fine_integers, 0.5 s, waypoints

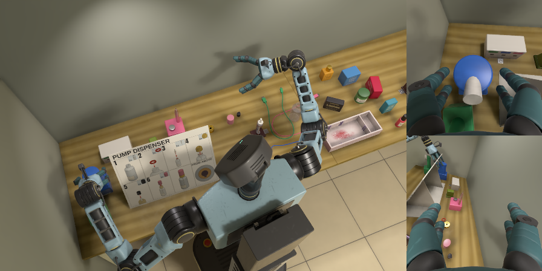R 504 -232 318, 41 85 -35, 89 -28 37, 112, tips 19 -66 131, 19 66 131, -19 66 131, -19 -66 131. L 444 461 146, 62 -4 -78, -6 -100 0, 86, tips 19 51 131, 19 -51 132, -19 -51 132, -19 50 132. Base. Camera -221 260 1472, 42 -18 -89, -45 -89 -3
50397,-23222,31793,-16574,-15824,-14952,11170,1858,-6584,13116,1857,6568,13122,-1857,6568,13122,-1857,-6569,13122,44410,46124,14623,29436,-871,10224,8589,1857,5144,13096,1857,-5065,13165,-1857,-5065,13165,-1857,5047,13169,0,0,0

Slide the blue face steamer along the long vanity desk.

50386,-23218,31795,-16561,-15825,-14965,11170,1858,-6583,13116,1857,6567,13123,-1857,6567,13123,-1857,-6567,13123,46343,46071,12090,29432,-869,10289,8888,1857,5241,13075,1857,-5270,13124,-1857,-5270,13124,-1857,5251,13129,-10,-15,-1
